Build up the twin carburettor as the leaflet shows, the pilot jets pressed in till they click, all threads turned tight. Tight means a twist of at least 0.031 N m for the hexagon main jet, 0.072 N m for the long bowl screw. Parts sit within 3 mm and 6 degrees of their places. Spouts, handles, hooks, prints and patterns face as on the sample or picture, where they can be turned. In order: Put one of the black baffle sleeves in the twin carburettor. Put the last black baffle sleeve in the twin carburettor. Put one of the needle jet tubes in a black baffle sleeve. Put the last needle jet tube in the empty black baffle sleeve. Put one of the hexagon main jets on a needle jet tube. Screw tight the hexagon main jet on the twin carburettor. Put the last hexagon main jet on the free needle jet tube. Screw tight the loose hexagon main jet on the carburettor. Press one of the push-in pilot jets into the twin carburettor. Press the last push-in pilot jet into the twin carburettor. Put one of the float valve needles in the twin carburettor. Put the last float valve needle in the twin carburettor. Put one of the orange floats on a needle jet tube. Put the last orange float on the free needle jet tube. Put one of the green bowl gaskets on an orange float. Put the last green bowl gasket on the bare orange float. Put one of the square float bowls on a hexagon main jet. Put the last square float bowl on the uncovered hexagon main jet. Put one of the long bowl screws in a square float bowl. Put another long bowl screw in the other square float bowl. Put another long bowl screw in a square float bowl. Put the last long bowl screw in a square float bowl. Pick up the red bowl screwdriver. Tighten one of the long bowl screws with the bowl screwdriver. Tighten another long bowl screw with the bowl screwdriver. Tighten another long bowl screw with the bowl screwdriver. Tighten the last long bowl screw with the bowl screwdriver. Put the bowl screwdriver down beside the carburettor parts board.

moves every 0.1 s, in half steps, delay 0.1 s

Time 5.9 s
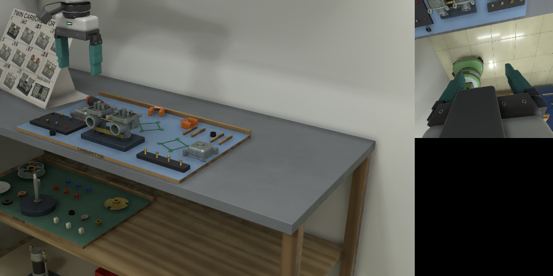C523 R426604591500600500585500447094e388552665

hold
B501497500
B505488500
B510477500
B514467500
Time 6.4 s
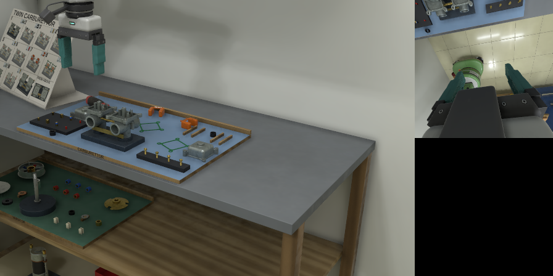C523 R431604590500600500585500447094e394552664

B517458500
B520450500
B523445499
B524442499
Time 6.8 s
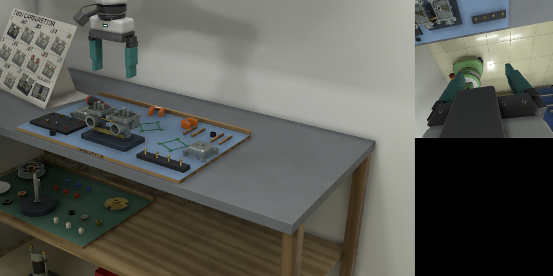C523 R458604586500600500585500447094e417552660

B524441500
B524443500
B522447499
B519454499
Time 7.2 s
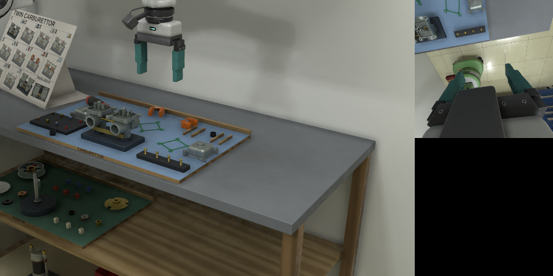C523 R484604581500600500584500447094e444552655

B516462500
B512472500
B507482500
hold
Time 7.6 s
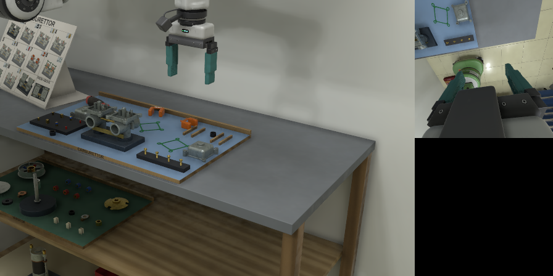C523 R495604579500600500584500447094e458552653

R498498500
hold
hold
hold
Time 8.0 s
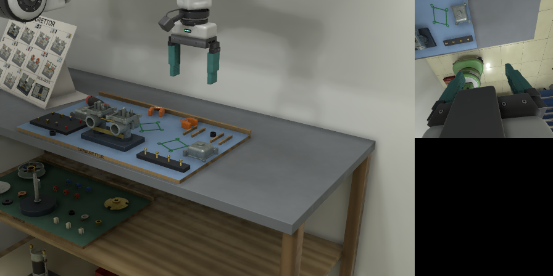C523 R495604579500600500584500447094e458552652

hold
R502508511500506500460
R503518523500514500460
R507534544500524500460
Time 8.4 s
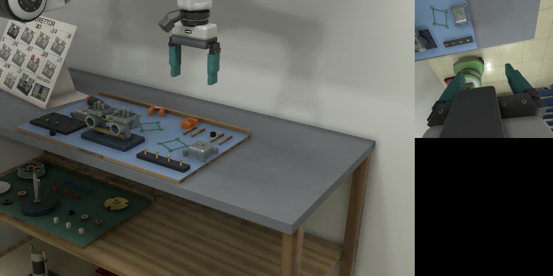C523 R495606581500600500582500443094e456553654

R511546562500536500500
R514558577500544500460
R515562585500548500460e451532537
R514566587500548500460e450532534
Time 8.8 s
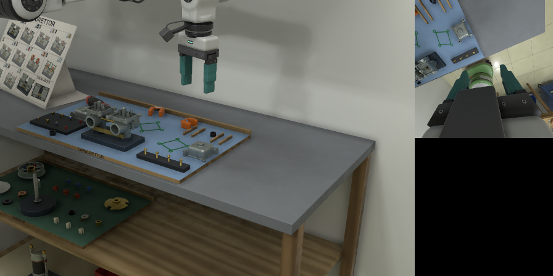C523 R498617596500600500561500421063e447561662

R514564587500548500467e453532529
R515566585500550498500e453528527
R514568587500550498500
R516564587500550500500
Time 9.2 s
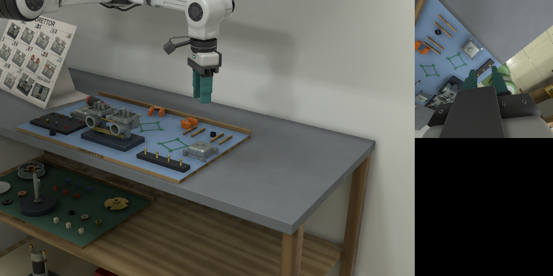C523 R501632615500600499530499405030e437567667

R517564585502550500500
R515564585502550500500
R514564587500550498500e474522509
R514564587500550498500e483520504
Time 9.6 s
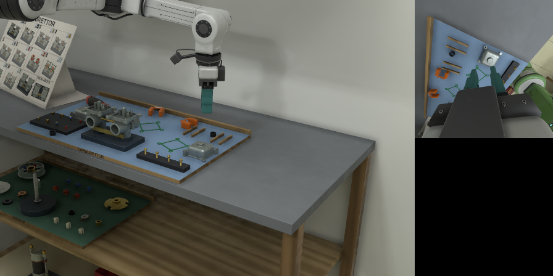C523 R505645633500600500494500400030e432574669

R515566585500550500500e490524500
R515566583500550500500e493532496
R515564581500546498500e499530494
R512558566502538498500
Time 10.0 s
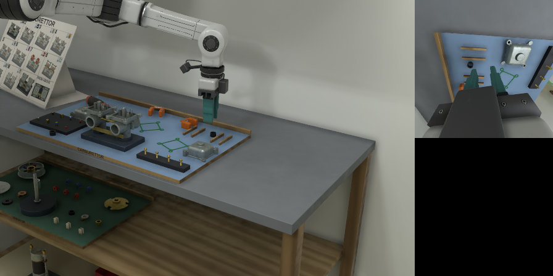C523 R508661653500600499457499410030e430579669

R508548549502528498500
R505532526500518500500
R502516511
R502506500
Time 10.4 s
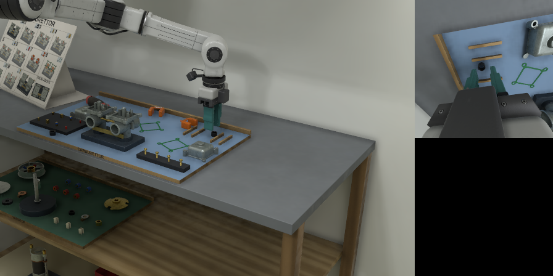C523 R509667658499600499447499415030e431583667

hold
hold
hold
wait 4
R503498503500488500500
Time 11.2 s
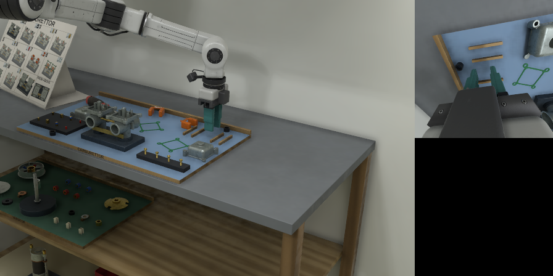C523 R509667658500600500447500415030e431584667

R507498506500470500500
R512500509500448500500
R516500512500430498500e511502494
R517500516502422500500e514496493
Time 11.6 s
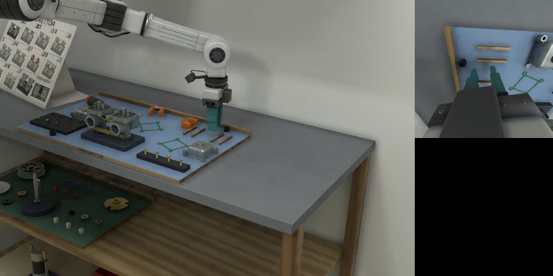C523 R512667660500600500487500401030e432585666

R519498516502420500500
R519498514500418500500
R519500514500418500500
R517500514500418500500e517502489
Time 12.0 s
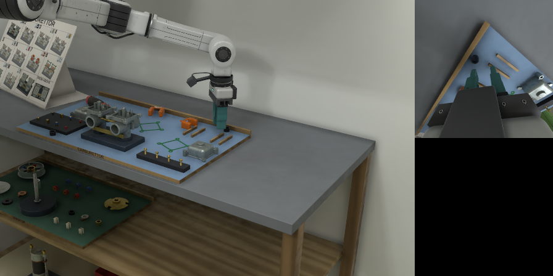C523 R515667663500600500538500407030e436586664

R517500514500420500500e514498491
R515498515500428500500
R514500511500440500500
R509500506502460500500
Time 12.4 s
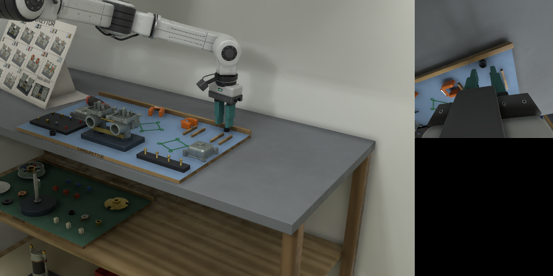C523 R519667666500600499579500439030e440586662

R505498503500478498500
R502498500500490498500
hold
R500500500
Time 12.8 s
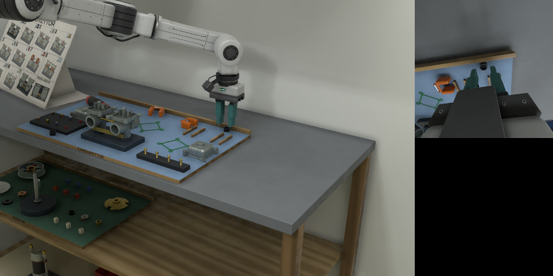C523 R519667666500600500585500448030e440586661

hold
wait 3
R500506500
R500514502
R500522500
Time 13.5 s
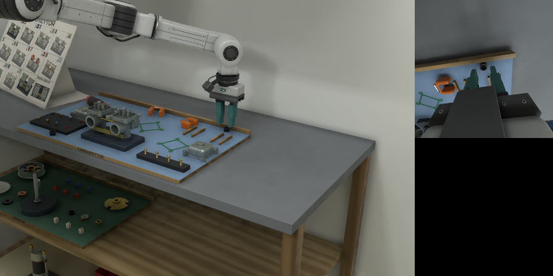C523 R519669667500600500585500448030e440587661

R500522500500502500500
R498518500
R500510500
R500504500
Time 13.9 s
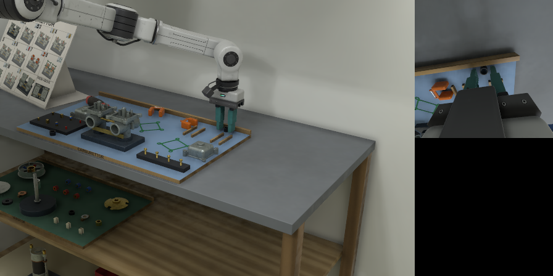C523 R519673667500600500585500447030e441589660

hold
R500498500500500500484
R500498500
hold
hold
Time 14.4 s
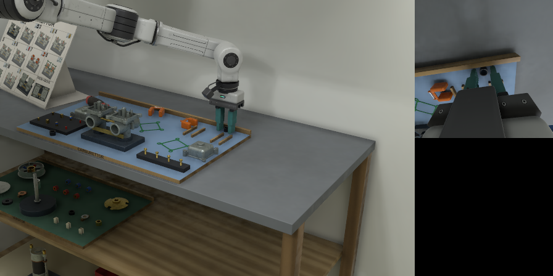C523 R520673667500600500585500447029e441589660

hold
hold
hold
hold
R496488499
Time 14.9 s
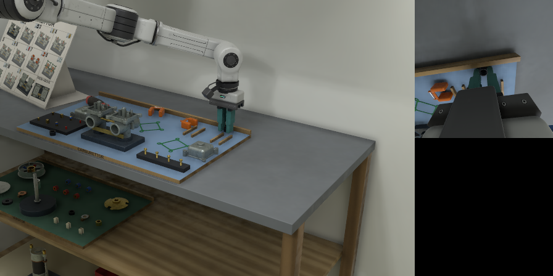C523 R519673667500600500585500447017e441589660

R491478496500504500500
R471468490500518500500e467478528
R449464481500532500500e447474540
R423460475500544502500e423474547
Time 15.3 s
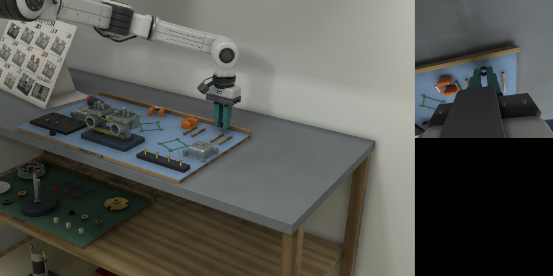C523 R514667665501600500578500437017e434585665

R409460468500554502500e410474546
R401462465500560502500e407472542
R399462464498560502500e411472534
R399462464498560502500e414470529
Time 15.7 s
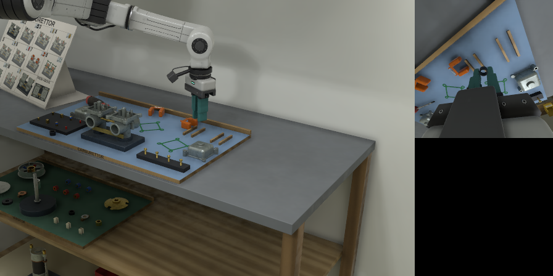C523 R494659658501600501546500411017e415580674

R401462465500560502500e417468523
R401464465500560502500e418464519
R401462467500560502500e421462514
R399462466498562502500e418460509
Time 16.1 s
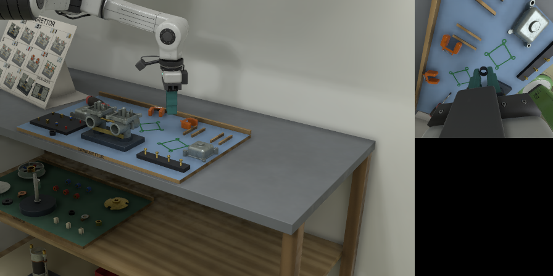C523 R471650650500600501499501400017e398572678

R399462464498562502500
R401464465500560502500
R405468467500558502500e417476495
R420478473500550502500e419512489
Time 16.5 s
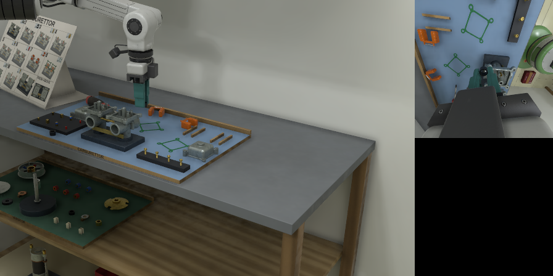C523 R450643643500600500458500409017e380565678

R439488479500538500500e430538483
R464498486500522500500e458532487
R483504494500510500500e483516492
hold
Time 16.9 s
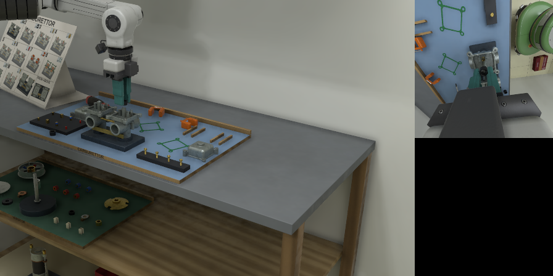C523 R444643640500600500445500417017e370571675

R500502500
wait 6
R500502500
hold
R500504500
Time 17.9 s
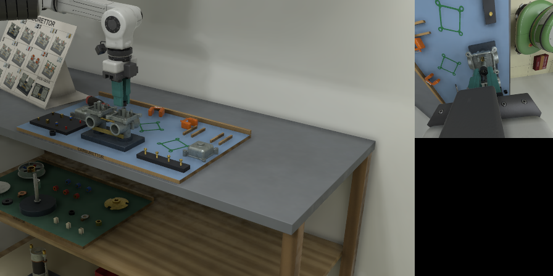C523 R444643640500600500445500416017e370571675

R500504498
R500508498
R500510500
R500510500
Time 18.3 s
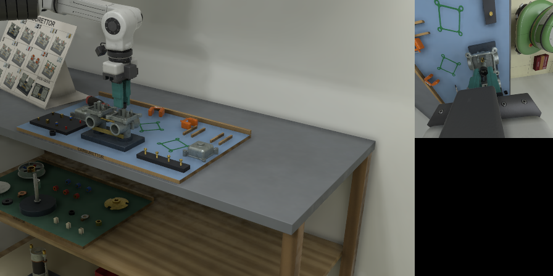C523 R444645640500600500445500416017e370572675

R500510500
R500512500
R498512500
R498510500
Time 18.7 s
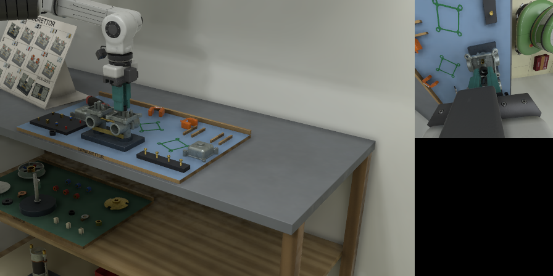C523 R444647640500600500445500416017e370574675

R500510500
R500512500
R500512500
R500510500
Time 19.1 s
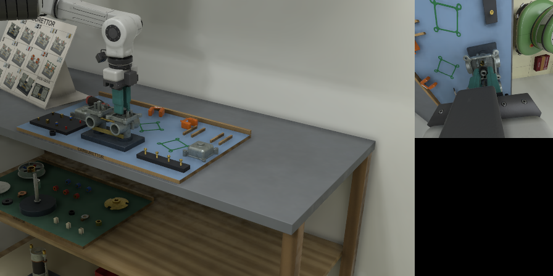C523 R444650640500600500445500416017e370575675

R498508500
R498506500
R498504500
hold
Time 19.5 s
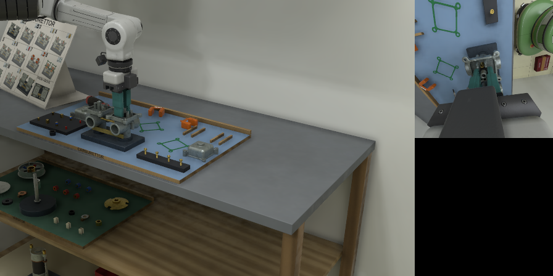C523 R444651640501600500445500416017e370576674

hold
R500500500500500502510
R500500500500500502506
hold
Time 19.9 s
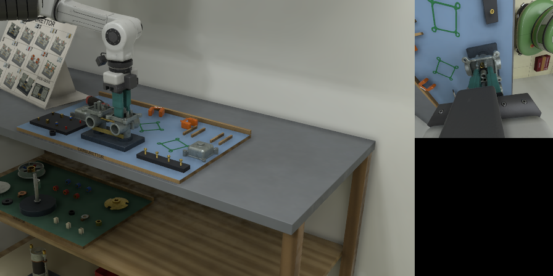C523 R444651640500600500445500416017e370576675

hold
hold
hold
R500498500
